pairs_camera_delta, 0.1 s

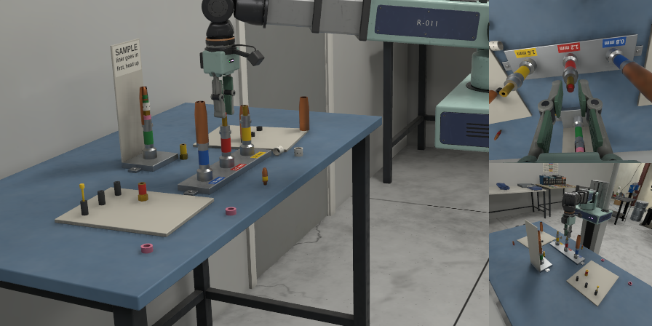R -45 -120 1761, 5 96 29, -53 27 -80, 21. Camera 1388, -5 -95 -29

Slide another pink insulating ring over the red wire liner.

position x=+0 y=-6 z=-2
